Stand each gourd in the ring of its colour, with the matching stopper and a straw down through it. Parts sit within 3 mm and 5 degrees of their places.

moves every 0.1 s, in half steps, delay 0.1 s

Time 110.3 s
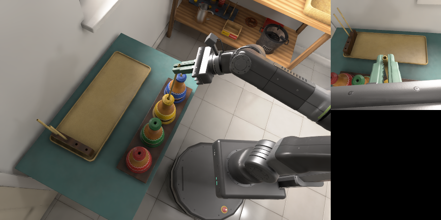C566 R521644348423561520525500597006e624574272

hold
hold
hold
R500518500
R500542500
R500566500
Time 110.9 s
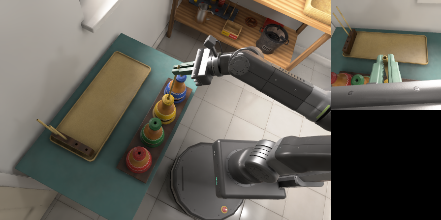C566 R521648348423561520525500597006e622574273

R500580500
R500588500
R499590498
R502586499
R502578499
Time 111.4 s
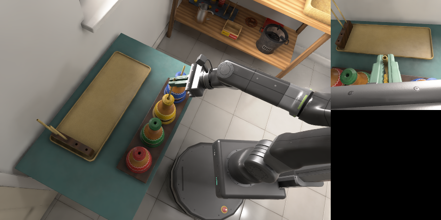C566 R520670348423561520525500597006e610573283

R502564499
R500550500
R500536497
R500522497
R502510499
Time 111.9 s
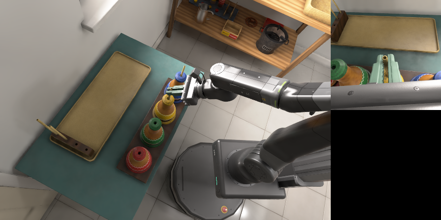C566 R520685348423561520525500597006e602574293

hold
hold
hold
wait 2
R500498497
hold
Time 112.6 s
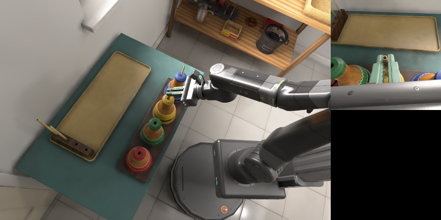C566 R521686348423561520525500597006e601574293

R500500497
hold
hold
R499500498500500500526
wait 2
R502498499
hold
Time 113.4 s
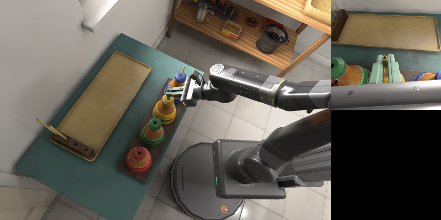C566 R521686348423561520525500597032e601574293

hold
R497498500
R487490502
R472478503500498500500
R449468497500492500500
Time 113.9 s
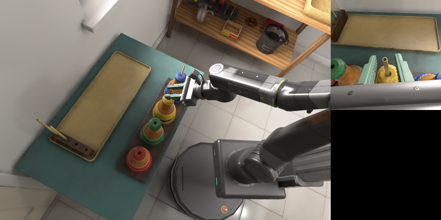C566 R518683349423561520525500597032e601574292

R426464486500484500500
R410470474501480502500
R400478463503480500500
R398482457503482500500
R400486456501482502500
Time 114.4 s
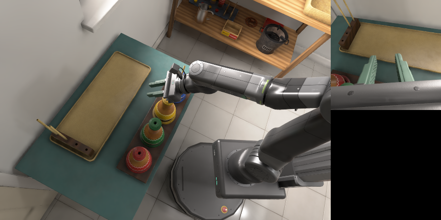C566 R496677343421561509510499600032e592575294

R401486455501482502500
R403486454500484500500
R405486453500486500500
R403486451501486502500
R405484450501488502500
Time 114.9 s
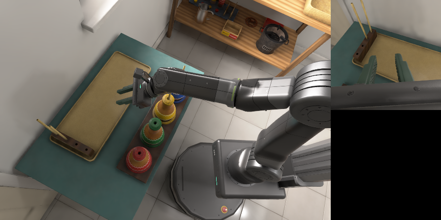C566 R468673331421561497495498600032e577579295

R408486448501490502500
R409488445500490503500
R409490442500490503500
R410498444500492500500
R416508445500494500500
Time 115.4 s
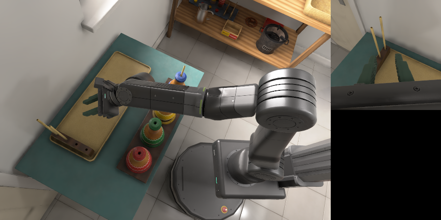C566 R442671316421560489485498599032e561586292

R427520454501496502500
R441528466
R460528482
R477522492498498501500
R490510497
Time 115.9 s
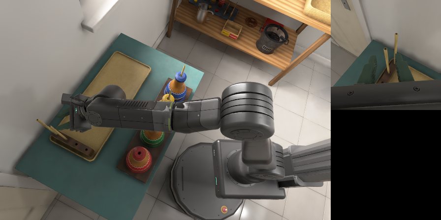C566 R425677307421560487482497598032e548594291

hold
hold
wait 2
R504498499
hold
hold
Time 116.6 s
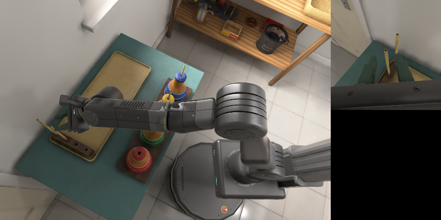C566 R425678307421560486481498598032e548594291

hold
R489512498
R475530496
R465544493
R463544492
R470534492
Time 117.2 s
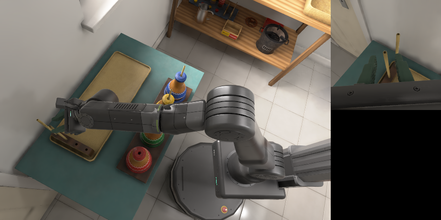C566 R418685306421560486481498598032e540601291

R481522494
R493510497
hold
hold
R503498500502500499474
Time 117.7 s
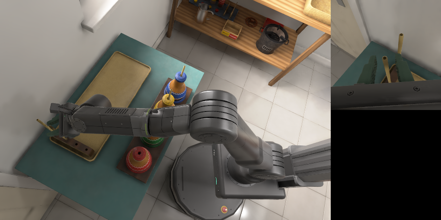C566 R414690306421560486481498598032e537604291

hold
hold
hold
hold
hold
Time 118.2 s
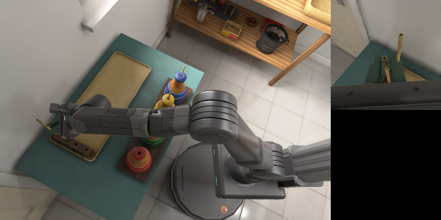C566 R414690306422561487481497598007e537604291

hold
hold
R502494499500500500497
R502478499
R502456499
R502440499
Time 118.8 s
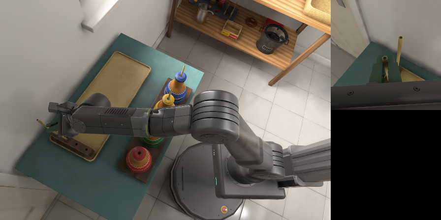C566 R414685306422561487481498598006e538602290

R503434500
R504446499
R510460500
R528470502
R552468507500502503500
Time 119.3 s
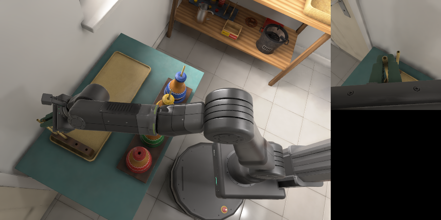C566 R418672306421560487482498598006e544597289

R576460510
R591454511500502500500
R597452509
R597454509499502498500
R595450513499504498500
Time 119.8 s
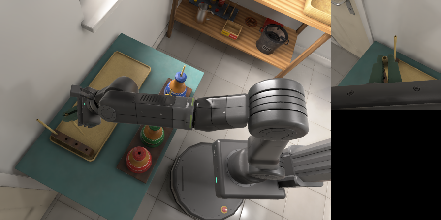C566 R441661308421560488484498599006e566583289

R592446515499506498500
R592444515499508498500
R592444518499510498500
R596450517499510498500
R599458515499508498500
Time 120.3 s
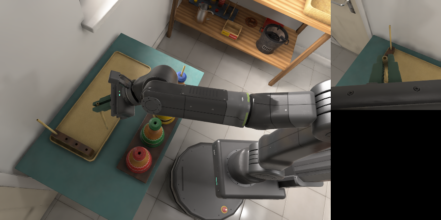C566 R466647313420560494491499600006e593575285

R601464514
R601468514500504500500
R603472513
R601474511499502498500
R589480510499502498500
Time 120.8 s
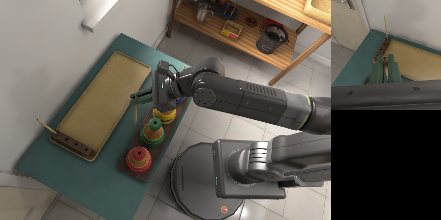C566 R496638317420560496495500600006e620573279

R573486509
R553494506
R534500503
R514502502
R503502500
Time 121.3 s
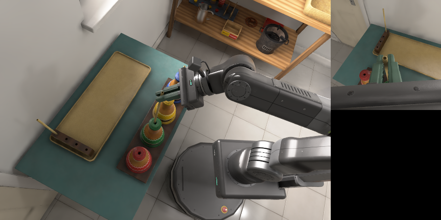C566 R507637318420560496495500600006e630575274

hold
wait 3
R497500500
hold
hold
hold
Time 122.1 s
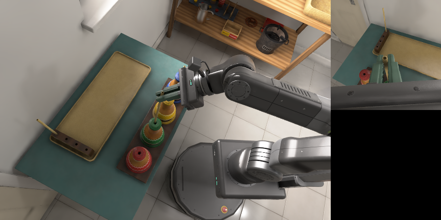C566 R507637318421561496495500600006e630575274

R500500500
R500506500
R500510500
R500510500
R500510500
R499512498
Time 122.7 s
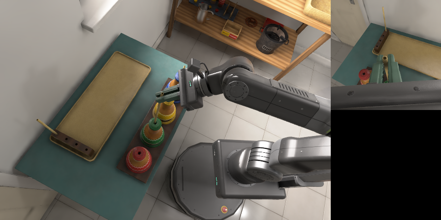C566 R507639318420561496495500600006e629574274

R499512498
R500512500
R500510500
R500506500
hold
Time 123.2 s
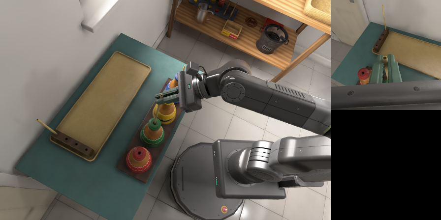C566 R507642318420561496495500600006e628574275

hold
R499520498
R499544498
R499570498
R500586500
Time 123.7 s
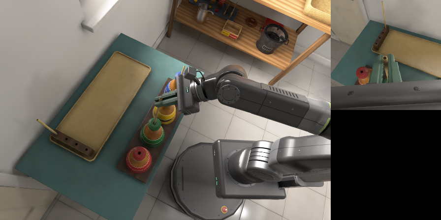C566 R506651318420560496495500600006e625574276

R500594500
R500594500
R502590499
R502584499
R500570500
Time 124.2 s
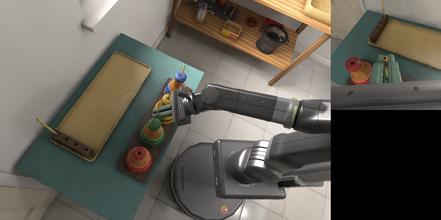C566 R506676318420560496495500600006e608573283

R500556500
R502538499
R502524499
R502512499
hold
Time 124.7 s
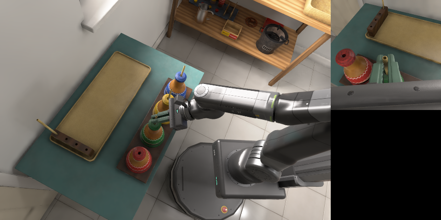C566 R506686318420561496495500600006e599574289

hold
hold
hold
R500500500500500500526
hold
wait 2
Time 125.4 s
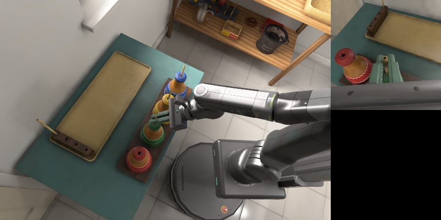C566 R506686318421561496495500600027e599574289

R499498498
R488490497
R473482497
R455476495
R438472495500498500500
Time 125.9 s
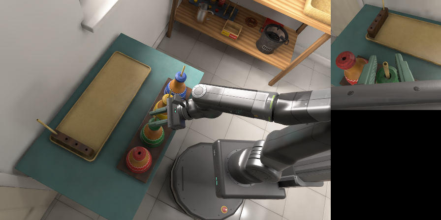C566 R502683318421561496495500600032e598574288

R417470493500496500500
R403470491503496500500
R394474490503496500500
R394480490501496502500
R394486490501494502500
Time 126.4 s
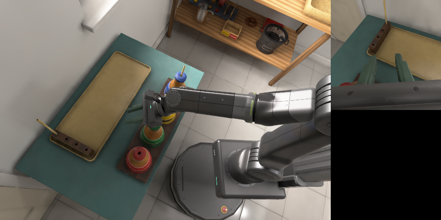C566 R477676316421561494492499600032e584577290

R393490491
R393494491501496502500
R394496490501496502500
R394498493501496502500
R394500493501496502500
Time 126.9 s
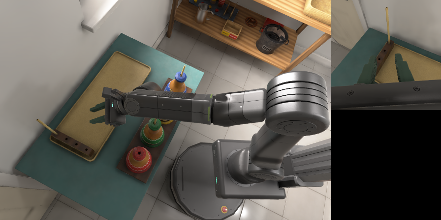C566 R447674314421561491487498599032e563585292

R395504494
R398506495501496502500
R409508496
R424510498
R449510497
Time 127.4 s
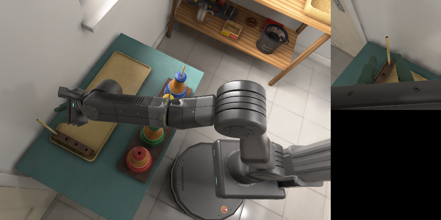C566 R419676313421561489484497599032e543598292

R470508499
R487504499
R497500500
hold
hold
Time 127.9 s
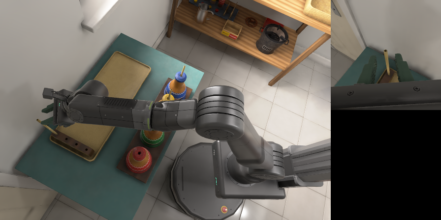C566 R413678312421560489484497599032e539601292

hold
hold
R506498501500498500500
hold
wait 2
R489514495
